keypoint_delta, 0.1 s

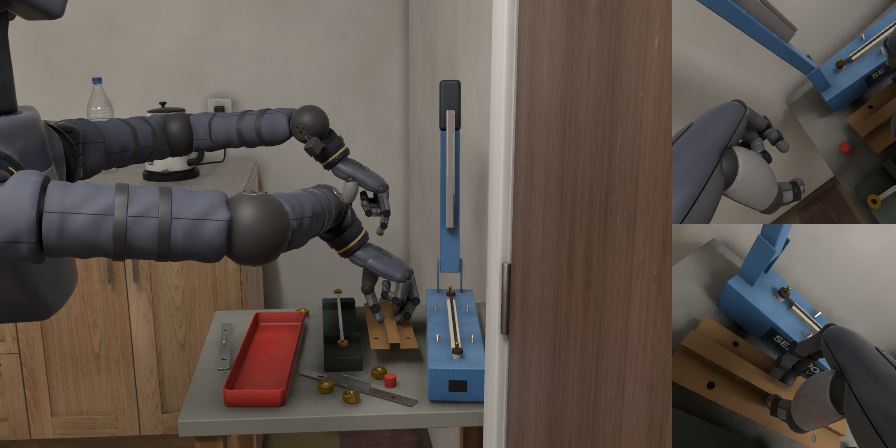R 78 476 1270, 2 100 0, 100 -2 0, 14, tips 15 32 124, 24 60 126, 7 61 125, -10 43 56, -22 41 51. L 50 373 1458, 0 100 0, -99 0 10, 19, tips 15 -23 125, 15 -70 126, 6 -43 74, -10 -41 66, -22 -39 59. Base. Camera 525, -1 24 97, 100 2 0

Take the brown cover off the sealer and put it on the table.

R499523498517499502490499501t501512496i499493498m499494498r500500500l501500501 L500500500496500500504500499t500500500i500500500m500500500r500500499l501500500 B500500500
